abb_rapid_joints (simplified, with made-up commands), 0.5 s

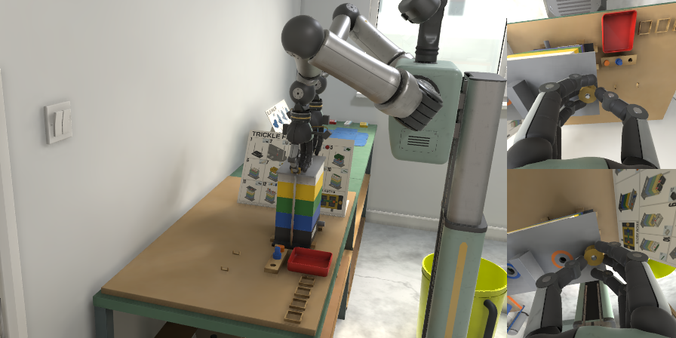R joints 131 23 -121 131 -56 19 -68, 389 -95 289, 1 0 -100, -14 -99 0, 20, tips 0 -15 144, 23 14 146, 0 22 147, -23 4 142. L joints 123 31 -113 132 -68 17 89, 389 118 288, 0 -1 -100, 17 99 -1, 20, tips 0 14 142, 23 -2 140, 0 -24 146, -23 -14 144. Torso joints 775. Base. Camera 106 1603 739, 26 -92 -29, -96 -28 4
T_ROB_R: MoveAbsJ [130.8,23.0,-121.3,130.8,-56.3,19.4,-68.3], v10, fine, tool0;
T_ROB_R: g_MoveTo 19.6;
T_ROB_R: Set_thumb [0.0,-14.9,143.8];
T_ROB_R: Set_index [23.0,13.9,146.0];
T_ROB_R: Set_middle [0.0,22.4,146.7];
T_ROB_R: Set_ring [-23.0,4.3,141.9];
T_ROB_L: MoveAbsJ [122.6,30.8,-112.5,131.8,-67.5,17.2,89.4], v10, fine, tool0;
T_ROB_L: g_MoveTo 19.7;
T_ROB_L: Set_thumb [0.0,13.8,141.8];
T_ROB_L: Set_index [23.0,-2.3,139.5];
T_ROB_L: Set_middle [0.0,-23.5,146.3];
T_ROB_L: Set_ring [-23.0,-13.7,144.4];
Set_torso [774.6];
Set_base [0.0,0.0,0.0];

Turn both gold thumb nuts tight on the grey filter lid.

T_ROB_R: MoveAbsJ [128.5,23.7,-118.6,129.6,-59.4,19.2,-21.0], v30, fine, tool0;
T_ROB_R: g_MoveTo 4.9;
T_ROB_R: Set_thumb [0.0,6.1,133.1];
T_ROB_R: Set_index [23.0,1.3,140.9];
T_ROB_R: Set_middle [0.0,1.4,139.7];
T_ROB_R: Set_ring [-23.0,2.4,141.0];
T_ROB_L: MoveAbsJ [124.0,30.3,-114.0,131.3,-66.2,17.9,57.9], v20, fine, tool0;
T_ROB_L: g_MoveTo 4.7;
T_ROB_L: Set_thumb [0.0,-15.0,124.4];
T_ROB_L: Set_index [23.0,0.0,139.1];
T_ROB_L: Set_middle [0.0,5.5,136.3];
T_ROB_L: Set_ring [-23.0,2.0,138.0];
Set_base [0.1,-0.1,0.0];
